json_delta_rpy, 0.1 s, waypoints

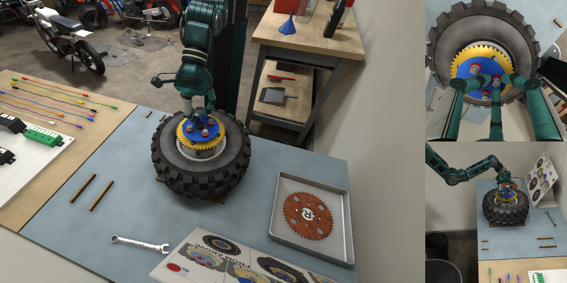R 596 38 221, 0 0 -100, -99 10 0, 23, tips 0 -20 152, 17 10 152, -17 10 152. Base. Camera 1009 177 615, -62 -13 -77, -22 98 1

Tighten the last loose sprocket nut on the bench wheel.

{"arm": {"position": {"x": 0.0, "y": -0.1, "z": 0.7}, "rotation": {"roll": 0.0, "pitch": 0.1, "yaw": -0.1}, "grip": 0.11, "thumb": {"thumb_x": 0.0, "thumb_y": 5.0, "thumb_z": 0.0}, "index": {"index_x": -4.0, "index_y": -2.0, "index_z": 0.0}, "middle": {"middle_x": 4.0, "middle_y": -2.0, "middle_z": 0.0}}, "base": {"forward": -0.5, "left": 0.0, "turn_left": 0.0}}
